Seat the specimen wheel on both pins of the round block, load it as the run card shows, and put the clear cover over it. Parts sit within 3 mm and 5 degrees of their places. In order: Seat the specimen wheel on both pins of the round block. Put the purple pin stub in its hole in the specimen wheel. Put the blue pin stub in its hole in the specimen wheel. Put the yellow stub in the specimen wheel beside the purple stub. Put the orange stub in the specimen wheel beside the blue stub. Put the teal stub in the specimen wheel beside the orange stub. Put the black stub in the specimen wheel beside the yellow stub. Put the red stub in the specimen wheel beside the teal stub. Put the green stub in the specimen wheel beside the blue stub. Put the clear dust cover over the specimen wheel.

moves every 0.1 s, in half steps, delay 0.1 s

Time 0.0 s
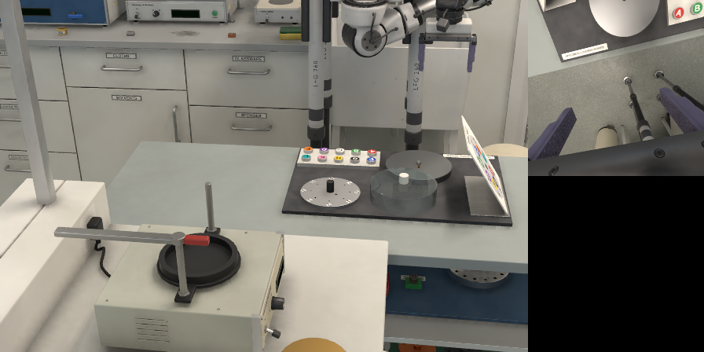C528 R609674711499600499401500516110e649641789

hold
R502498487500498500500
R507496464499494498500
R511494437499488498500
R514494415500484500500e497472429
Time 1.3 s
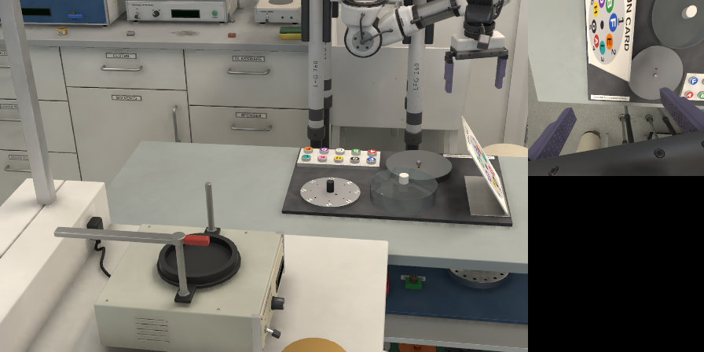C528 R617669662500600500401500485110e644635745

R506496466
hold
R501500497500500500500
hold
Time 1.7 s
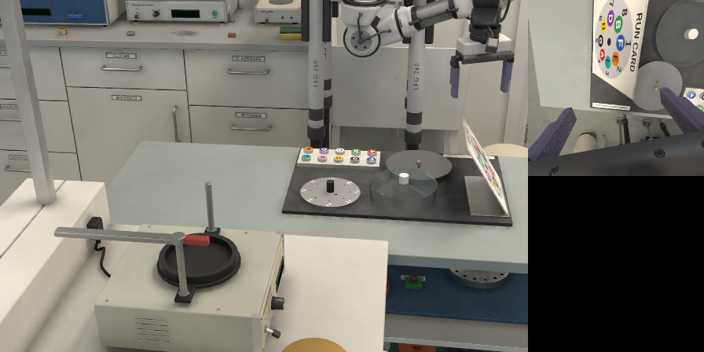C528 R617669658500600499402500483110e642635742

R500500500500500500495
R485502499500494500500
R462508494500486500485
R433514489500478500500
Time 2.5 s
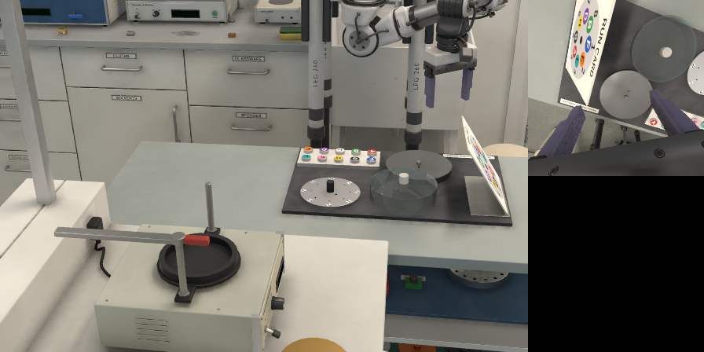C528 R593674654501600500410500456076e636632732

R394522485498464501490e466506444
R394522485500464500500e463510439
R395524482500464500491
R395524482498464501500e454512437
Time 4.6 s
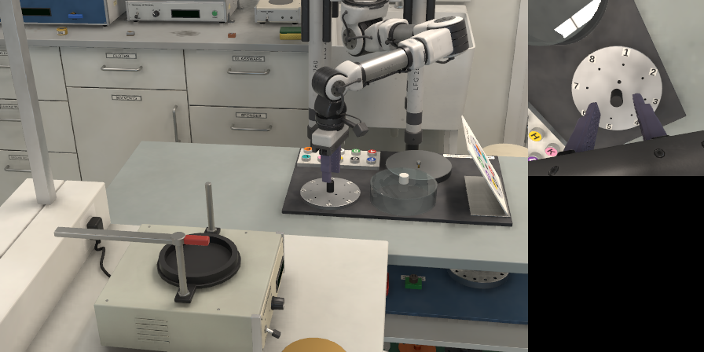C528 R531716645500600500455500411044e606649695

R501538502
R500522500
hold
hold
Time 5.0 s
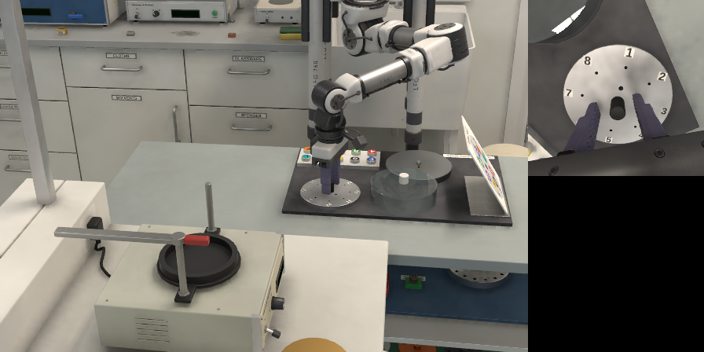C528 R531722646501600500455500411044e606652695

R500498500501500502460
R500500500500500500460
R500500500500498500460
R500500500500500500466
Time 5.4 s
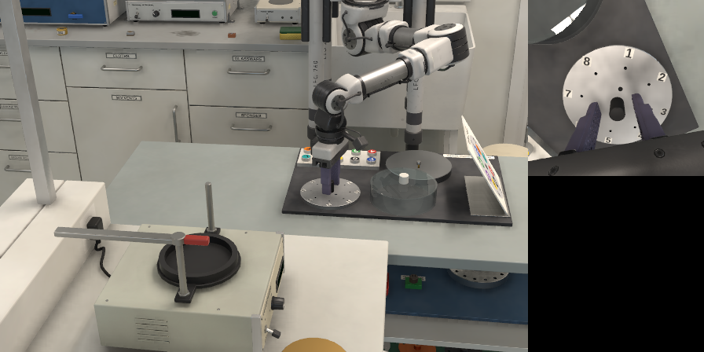C528 R531722645500600500455500411027e606652695

hold
hold
hold
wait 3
R501478502
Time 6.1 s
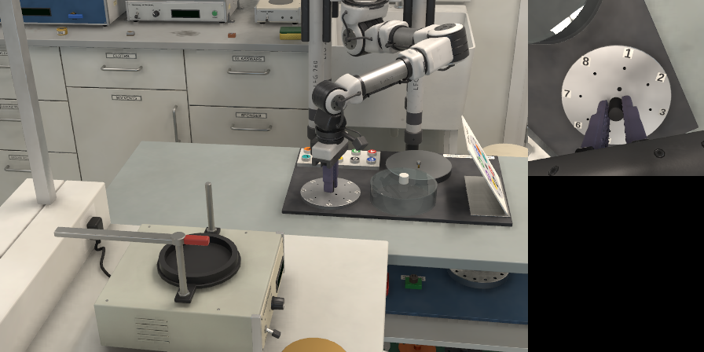C528 R531722645500600499455500411017e606652695

R501456502
R502434499
R504420501
R515410506500506500500
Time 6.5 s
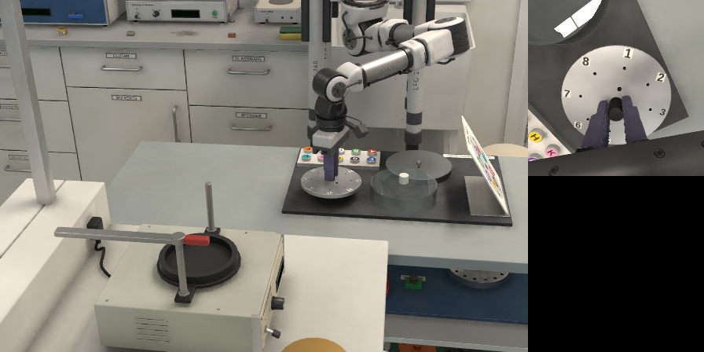C528 R531710646500600500455500411017e607646696

R528412516500514500500
R554436528500522500500
R571466537500530500500
R582488542502534499500
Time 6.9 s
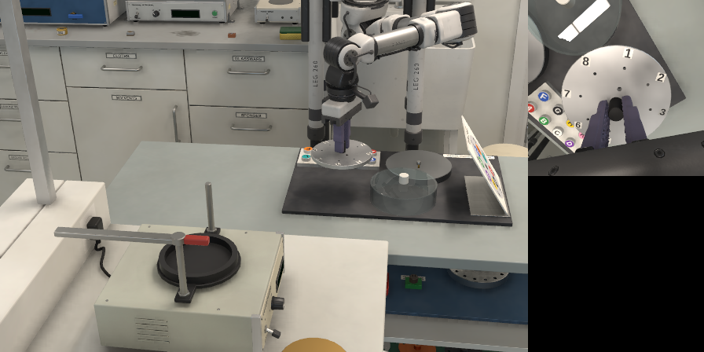C528 R540697650500600499444500417017e612640701

R584496544502534499500
R584498544502534499500
R584498544500534500500
R584498544501536502500
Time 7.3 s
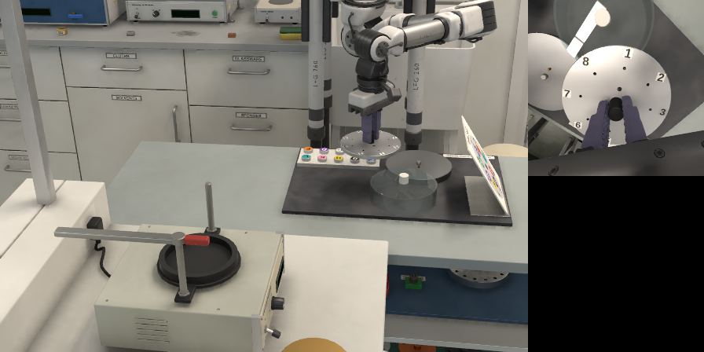C528 R560696660500600499423500437017e631642717

R584498544503536501500
R584498544502534499500
R582500542500534500500
R575516540500532500500
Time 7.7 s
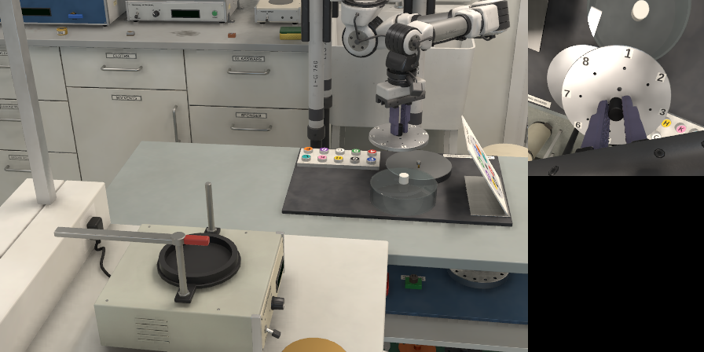C528 R578697669500600499409499459017e643647734

R564536534502526499500
R541556522502516499500
R518566511500508500500
R506556504
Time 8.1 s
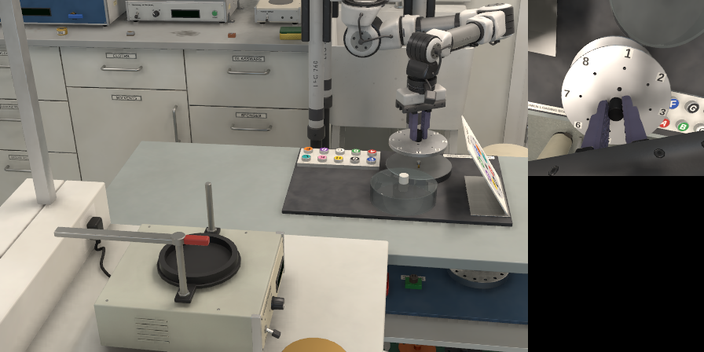C528 R588708674500600500404500472017e648655742

R500536500
R500516500
hold
hold
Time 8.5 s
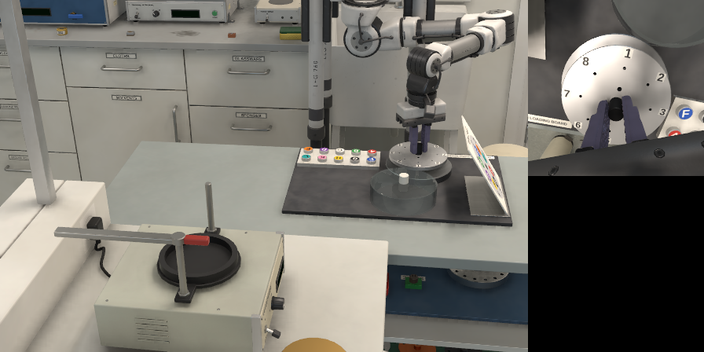C528 R588714674500600500404500472017e649657742

hold
R501500497500502500500
R502502493
R503502495
R501502497
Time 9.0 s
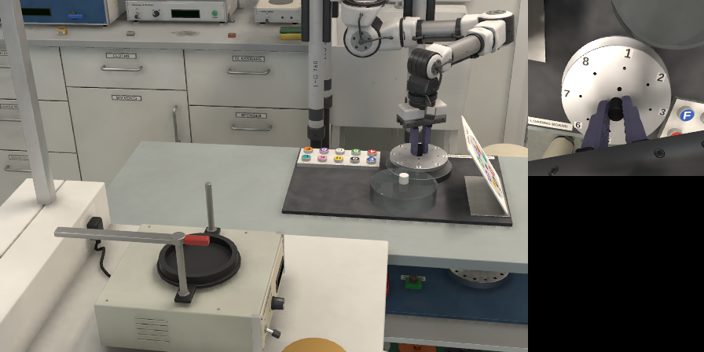C528 R589714673500600500404500473017e649658742

R500502500
R500504500
R500506500
R500508500
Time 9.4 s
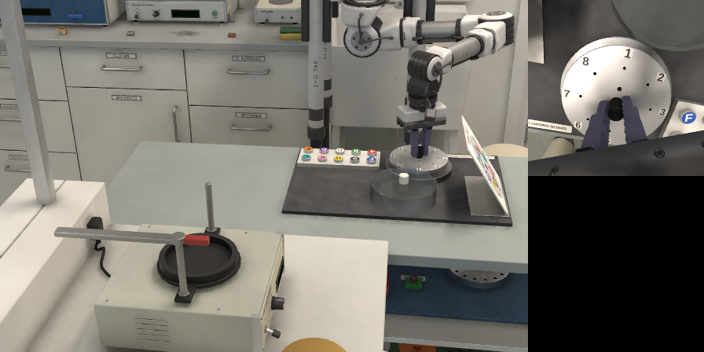C528 R589716673500600500404500473017e649659742

R501508502
R501508502
R500506500
hold
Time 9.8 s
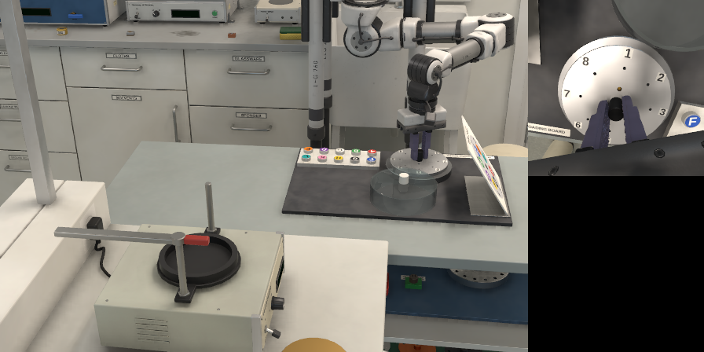C528 R589718673500600499404500473017e649659742

hold
R500502500502500499514
hold
hold
hold
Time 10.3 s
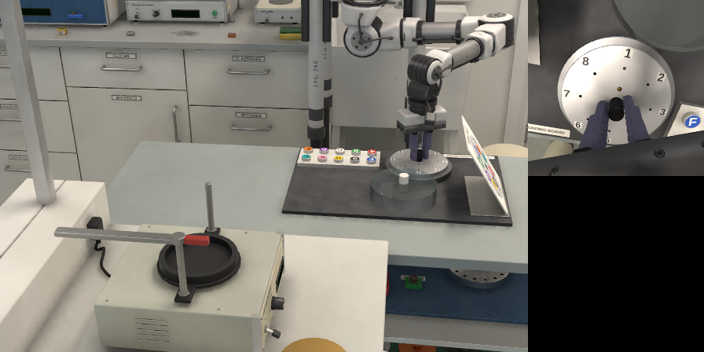C528 R589718673500600500404500473032e649660742

R500496500
R501470502
R497446503
R482440508499498498500
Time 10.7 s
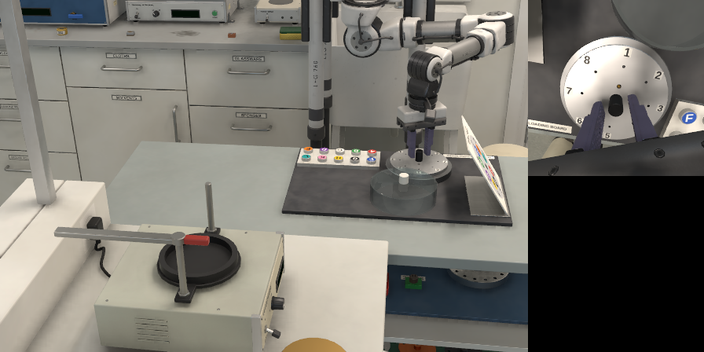C528 R589712674500600500404500473031e648657742

R461450515497496499500
R437470525496494499500
R418490532496492499500
R411498536496490499500
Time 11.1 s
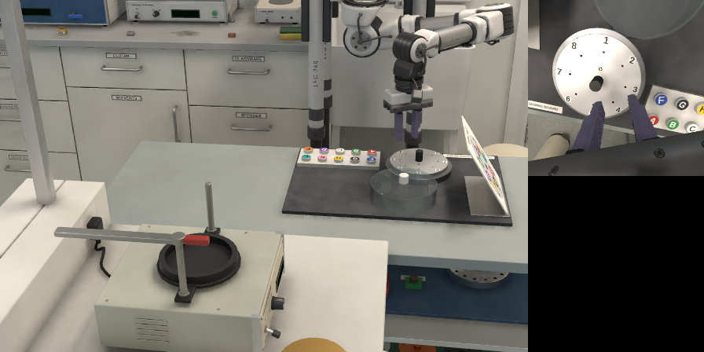C528 R576705679501600497405500469031e646651738

R409500537495490497500
R411500536495490497500
R411500536496490499500
R411500536496490499500
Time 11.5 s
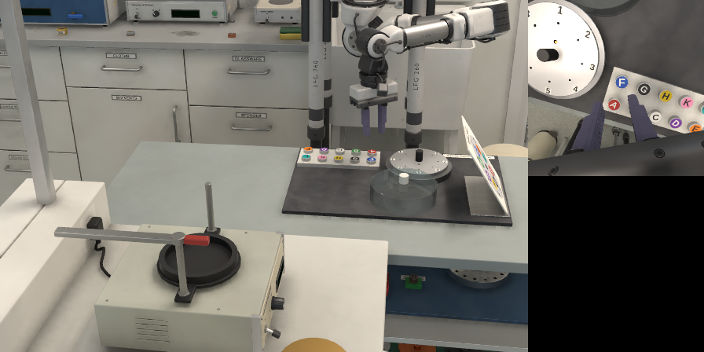C528 R556705687503600494408501462031e638646726

R411500536496490499500
R411506536496490499500
R415514535496492499500
R432536529496494499500
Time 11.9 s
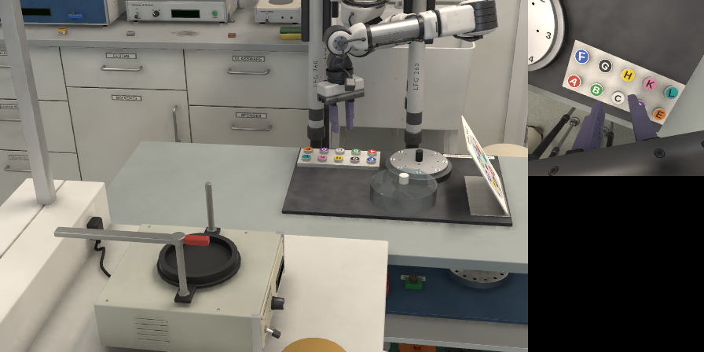C528 R540706694505599491410500456031e628641715

R452554520497494499500e444498453
R474552511
R489538504
R498522501
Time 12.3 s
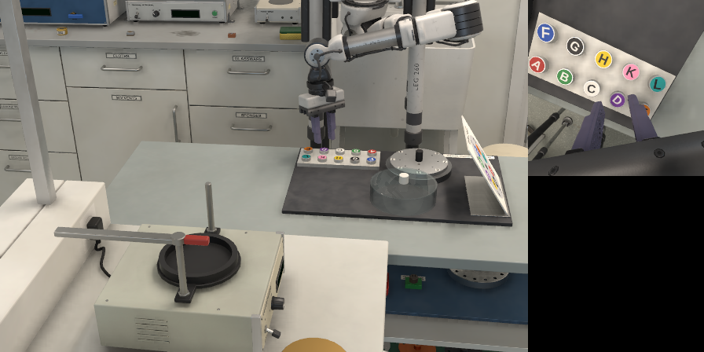C528 R530717698506599490412501453031e616641704

hold
hold
hold
R499512503
R497524505
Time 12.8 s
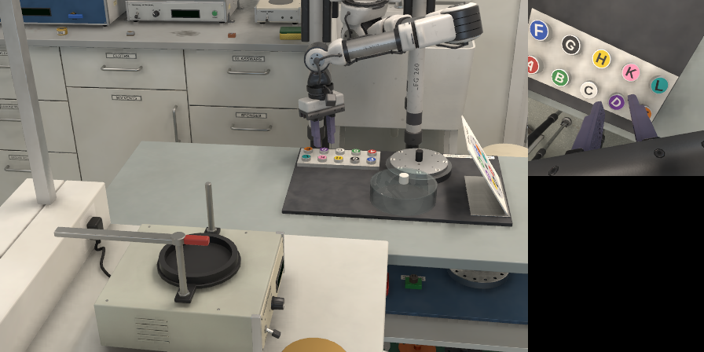C528 R530718698506599490412500453031e616641704

R499528504
R501522502
R500512500
hold
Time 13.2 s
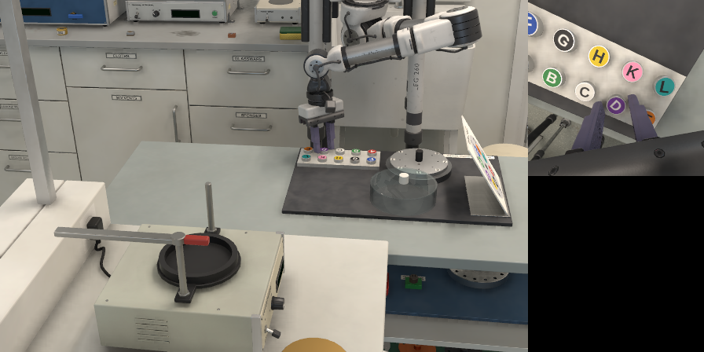C528 R530723698506599490412500453031e615644702

hold
R500500500500500500469
hold
hold
hold
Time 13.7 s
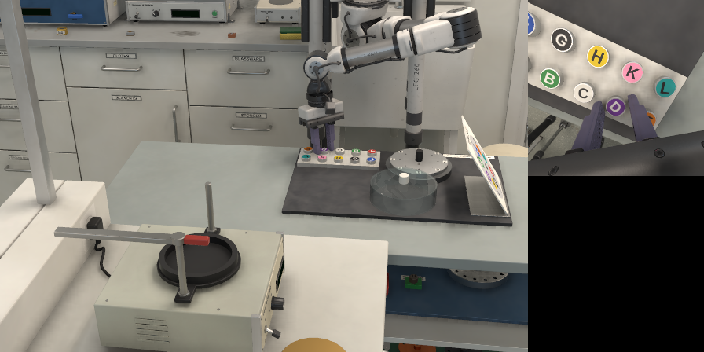C528 R530723698506599490412500453024e615644702

hold
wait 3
R500482500
R502460499
R508440497
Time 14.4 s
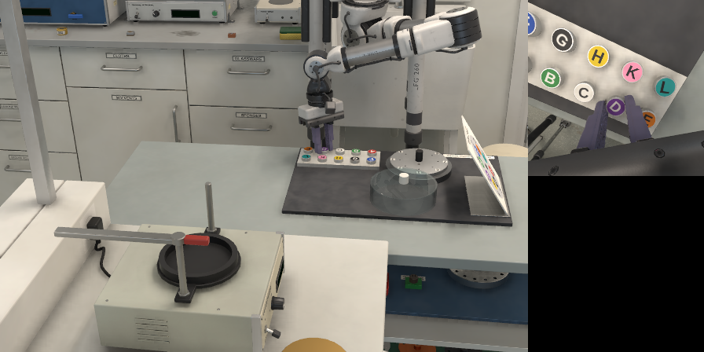C528 R530721698506599490412500453024e615642703

R518434492500498500500
R546446480500494500500
R573466472500490500500
R589484468500488500500
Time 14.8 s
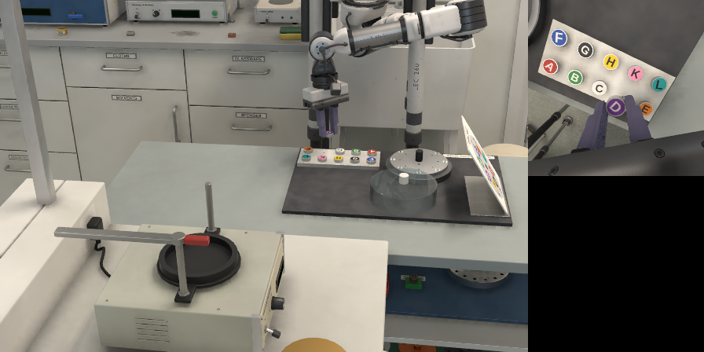C528 R537709695506599489413500450024e625638714

R592496467500486500500
R592500465499488498500
R592500465499488498500
R592500465500488500500
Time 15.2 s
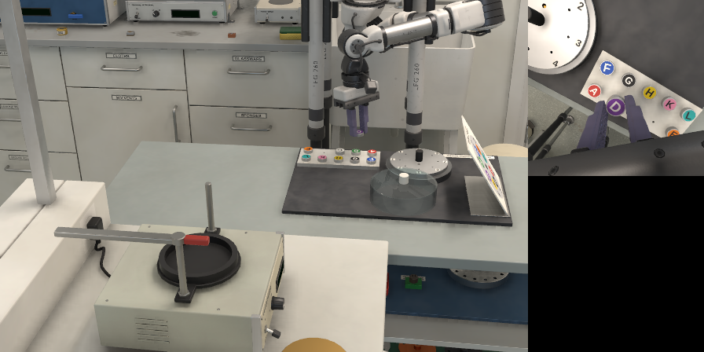C528 R557707688507599490418500443024e638641729

R592502465500488500500
R594500465499488498500
R592500465499488498500
R592500465500486500500
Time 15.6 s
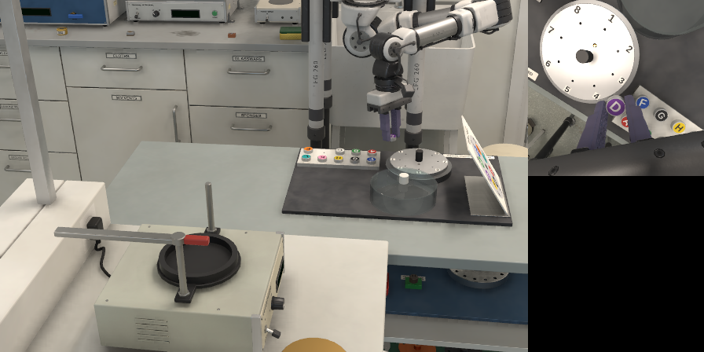C528 R577707680508599491424500435024e645644742

R592502465500486500500
R587508469499488498500
R575516473499490498500
R547526482
